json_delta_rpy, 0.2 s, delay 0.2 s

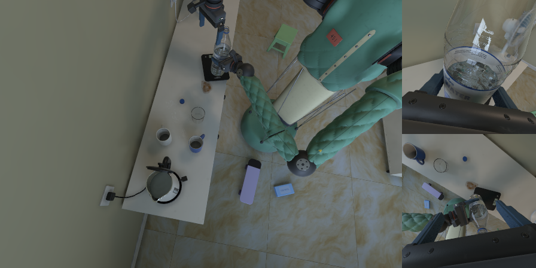R 595 -367 465, 0 0 -100, 0 -100 0, 110. L 482 -389 234, 0 -94 -35, -100 1 0, 85. Camera 1035 151 1099, -22 -24 -95, -82 57 5

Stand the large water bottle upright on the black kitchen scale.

{"left": {"position": {"x": -10.8, "y": -18.1, "z": -28.7}, "rotation": {"roll": 0.0, "pitch": 0.0, "yaw": -1.3}, "grip": 0.68}}
